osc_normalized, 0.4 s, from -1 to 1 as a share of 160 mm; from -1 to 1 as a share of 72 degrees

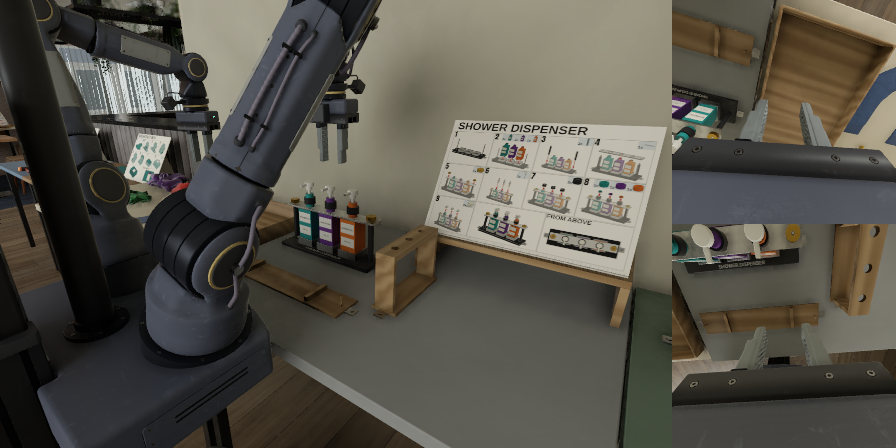R 457 -90 306, 1 0 -100, 0 -100 0, 41. L 372 298 280, 0 0 -100, -19 98 0, 38. Base. Camera -163 -608 444, 72 60 -35, 63 -77 -2

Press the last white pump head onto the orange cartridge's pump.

[-0.084, -0.025, 0.027, 0.000, 0.000, 0.000, 0.26, 0.003, 0.000, -0.001, 0.000, 0.000, 0.000, 0.31, 0.000, 0.000, 0.000]
